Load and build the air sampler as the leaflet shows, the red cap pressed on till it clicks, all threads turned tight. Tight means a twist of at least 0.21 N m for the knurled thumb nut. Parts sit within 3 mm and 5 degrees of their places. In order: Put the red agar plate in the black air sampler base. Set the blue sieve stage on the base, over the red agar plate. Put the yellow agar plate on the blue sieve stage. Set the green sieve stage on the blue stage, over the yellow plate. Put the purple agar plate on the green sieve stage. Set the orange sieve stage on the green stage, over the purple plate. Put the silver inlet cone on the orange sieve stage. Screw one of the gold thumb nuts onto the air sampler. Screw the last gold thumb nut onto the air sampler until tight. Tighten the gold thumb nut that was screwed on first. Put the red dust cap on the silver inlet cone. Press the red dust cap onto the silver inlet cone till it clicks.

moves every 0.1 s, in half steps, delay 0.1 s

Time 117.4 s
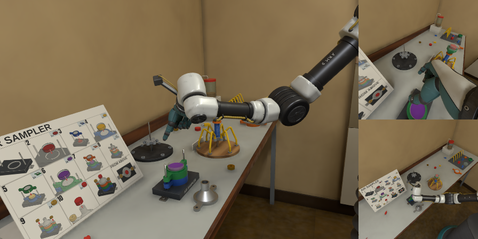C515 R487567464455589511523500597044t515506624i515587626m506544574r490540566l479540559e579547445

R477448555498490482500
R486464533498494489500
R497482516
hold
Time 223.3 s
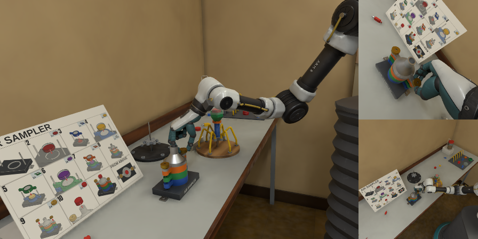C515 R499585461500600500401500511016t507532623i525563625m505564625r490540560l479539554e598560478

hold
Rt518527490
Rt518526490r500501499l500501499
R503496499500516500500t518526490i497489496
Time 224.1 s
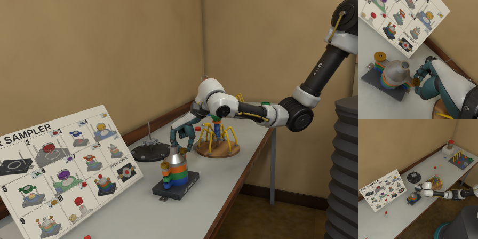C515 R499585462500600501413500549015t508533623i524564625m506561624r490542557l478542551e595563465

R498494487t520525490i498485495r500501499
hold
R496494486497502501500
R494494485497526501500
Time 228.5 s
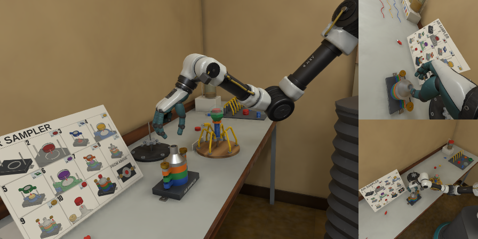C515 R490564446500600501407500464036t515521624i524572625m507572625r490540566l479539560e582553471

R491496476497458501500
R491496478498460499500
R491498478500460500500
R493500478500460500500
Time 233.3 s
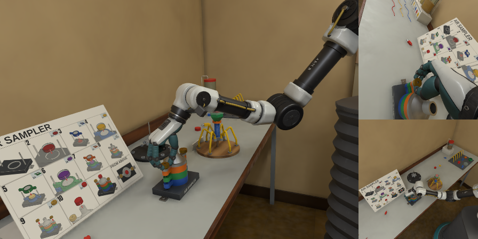C515 R484585434501600500405500468017t509532623i524562624m505565625r490541558l479540553e583557454

R499496496502612501500t512528488m500484493r499501499
R501494496502588501500
R501494496502546501500t515528489m499483493r500501499l500501499
R503494499
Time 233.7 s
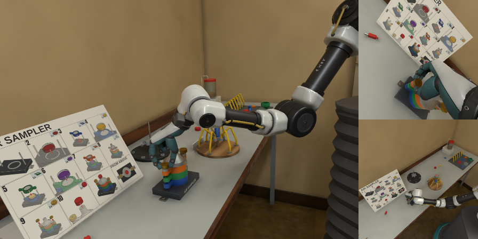C515 R484585433500600500407500537016t508532623i524561624m506566625r490542557l478541551e584557438

hold
hold
R504496501500540500500t516528488m499482492r499501500
R505496504500572500500
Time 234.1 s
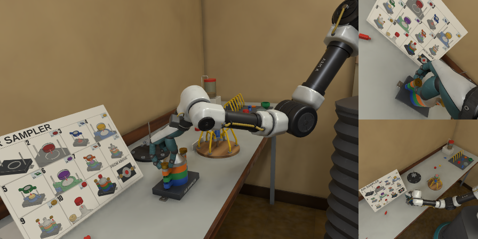C515 R484585433500600500409500542017t509532623i524561624m506566625r490542556l478542551e583556437

R506494502500562500500
hold
R506496502500508500500t513527489i497488496
hold
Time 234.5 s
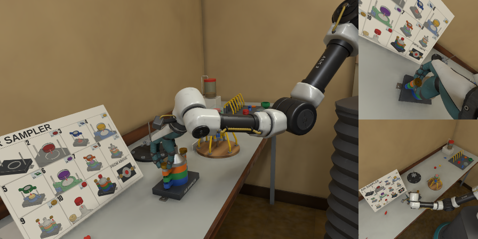C515 R484585433500600500429500570017t512532623i524562624m505566625r490543556l478542551e580553432

hold
R508496503501540498500
R509496505501572498500i496487495
R509496505501564498500
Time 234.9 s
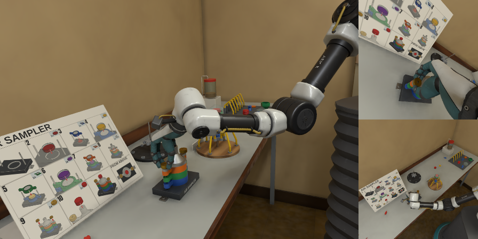C515 R484585434500600500434500576017t514532623i525563625m505566625r489543556l478542551e579551431

hold
hold
hold
R511496504t509521492i497489496m500487494
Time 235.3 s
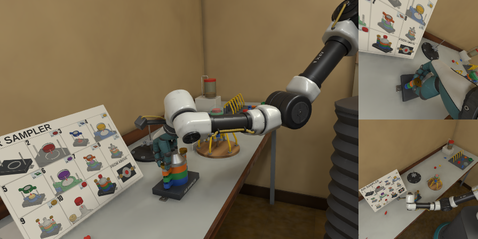C515 R484585434499600500457500590017t515532623i525563625m505566625r489543556l478542551e574546427

Rt503507498i499496499m500496498
Rt499499500i500501500m500501500
Rt499497500i500503500m500504500
Rt499496500i499504500m500505500
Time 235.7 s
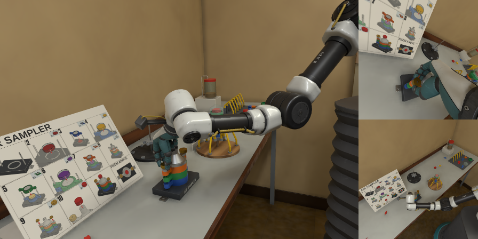C515 R484585434500600500457500590020t515531624i526565625m505566625r489543556l478542551e574546427

Rm500503501
hold
Rt500497500m500499500r500500501l500500501
R501498498500494500500r500499502l500499503
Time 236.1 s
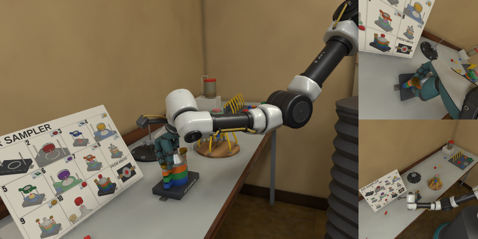C515 R485585434500600500458500591027t514527624i525569625m505570625r489543556l478542551e574546428

R501496498500456500500t501497500i499500500r500498506
R501496498500416500500m501501500r500499504l501498505
R502496501500392500500l501499503
R502496501499386502500r500500502
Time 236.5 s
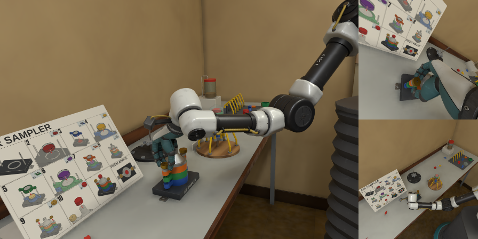C515 R485585434501600500435501576030t515524624i524569625m505569625r490541561l478540554e579551431

R502496501499384502500l500500502
R501496498499382502500r500500502
R501496498499384502500r500500502
R501496498497386501500r500500502l501500502
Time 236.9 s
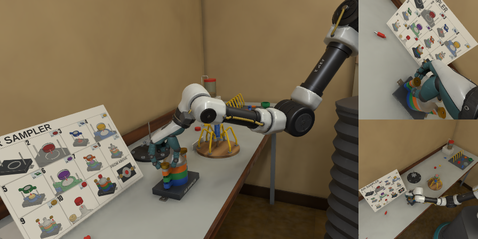C515 R484585434501600501400501507030t515524624i524569625m506570625r490541563l478539557e584558445

R502496501498388499500r500500502
R502494501498392499500
R503494499498396499500t500500501r500499501l500500501
R501494498498400499500
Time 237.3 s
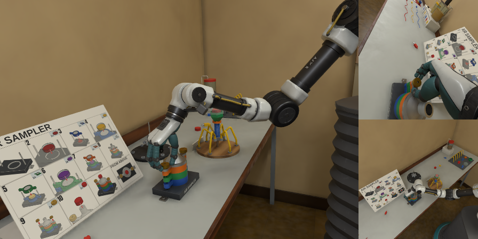C515 R484585435500600501423501436030t515524624i524569625m506570625r490541565l479539559e579553460

R501496498498406499500r500499501
R502496501498414499500t499502500i500499500m500498500
R503496499498438499500t499505500i500496500m500495500
Rt499505500
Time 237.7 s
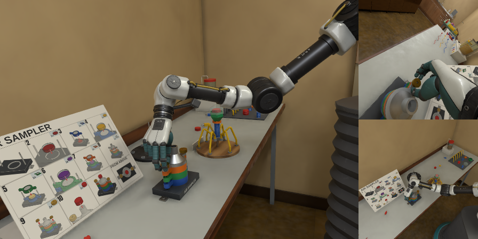C515 R484585435500600500477500403029t516525624i524569625m506570625r490540566l478539560e565540458

R505496498500492500500t500505500i500496500m500495500
Rt500500499i500496500m500495500
Rt500499500i500496500m500501500
Rt500502499i500498500m500499499
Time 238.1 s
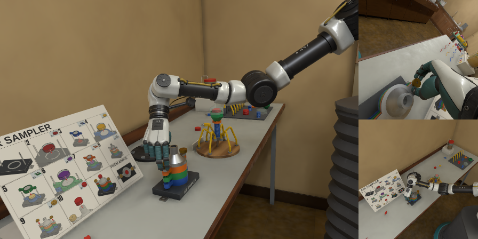C515 R484585434500600500491500400022t515527624i524564625m506565626r490540566l478539560e562536457

Rt502516496i499496498m500494497r500500498l501500499
Rt503527492i498492497m499488496r500500497l501500497
Rt502521494i499493498m500490497
Rt502522493i499492498m500489496r500500497
R503496499500524500500t503522492i499491497m500488495r500500497l501500498
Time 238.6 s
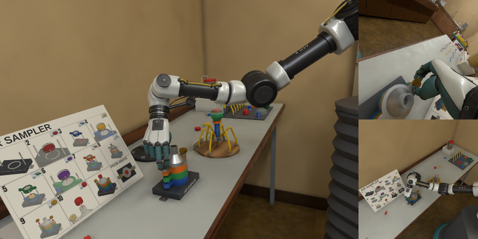C515 R484585435500600500491500400019t515530624i523563625m506565625r490540564l479539557e562536457

R503496499500556500500l501500498
R503496499502578501500t503524492i498491497m499487495r500500497l500500498
R503496499499586502500t505526490i498489496m499486494l500500498
R501496498499568502500t509529489i497488496m499484493r500501497l500500498
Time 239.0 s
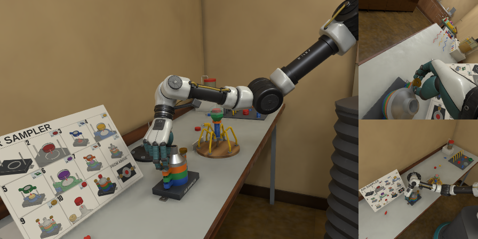C515 R484585434501600500461501408018t511530624i525562625m506565625r490540561l479539555e570545460

R500496500499536502500t512530488i497487495m499483492l500501498
Rt514529488r500501498l500501498
Rm499485493r500501498
Rt515528489l500501499
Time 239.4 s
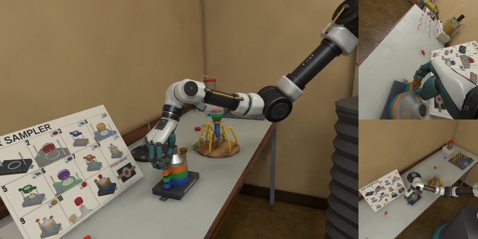C515 R484585434500600500435500424017t508531623i524562624m506564625r490541558l478540552e576550462

R503494499500510500500
R505496498501544498500t514527490m500486494r500502499l500501499
R506496496500570500500
R506496494500556500500
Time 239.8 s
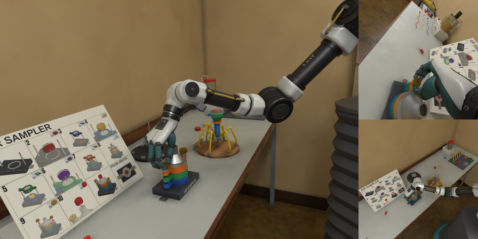C515 R484585435500600500428500431017t510531623i524563625m506564625r490542556l478541551e577552461

Rt518526490i497488496
Rt521525490i497489496
Rt522524491i497490497
hold
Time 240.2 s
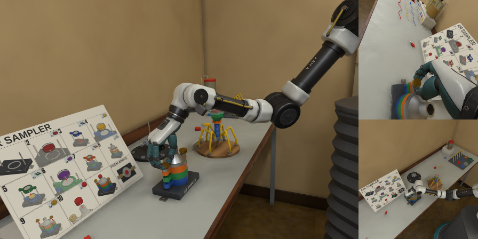C515 R484585434500600500413500450016t506532623i524562624m507565625r490543556l478542551e581555458

R506496496500526500500
R507496492500564500500t520523492m498486494
R508496488500568500500t519522492m499489495
R508496488500540500500i497489496
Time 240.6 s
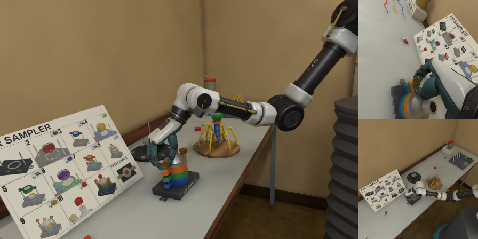C515 R484585435500600500404500473016t507531623i524563625m506563625r490543556l478542551e583557455

Rt515521492i497489496m500489495
R504496495501504498500t510524491i497488495m500486494
Rt510527489i497486495m500484493
Rt500523491i498486495m500483492
